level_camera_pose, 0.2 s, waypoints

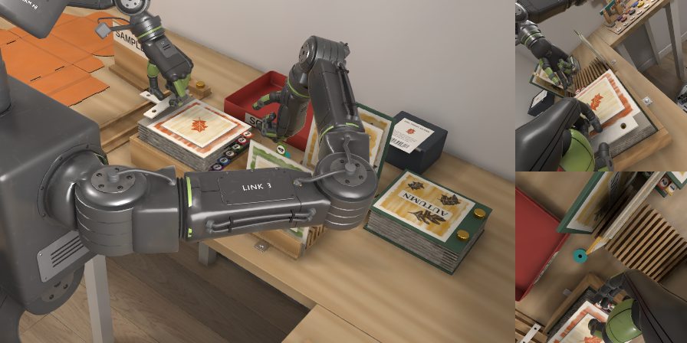R 59 701 1078, -71 46 54, 37 89 -28, 24, tips 15 27 124, 23 67 125, 6 67 125, -10 40 66, -22 39 59. L -137 732 1150, 1 100 0, -80 1 60, 9, tips 18 -30 107, 18 -62 109, 6 -45 63, -10 -43 56, -22 -41 51. Base. Camera 1632, 4 62 79, 100 -7 0
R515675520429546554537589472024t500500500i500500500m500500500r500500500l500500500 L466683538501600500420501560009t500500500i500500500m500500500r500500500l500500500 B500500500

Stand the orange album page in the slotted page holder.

R515675519429547553537589472025l501500499 L466683538501600500420501560000t500494497i501509496
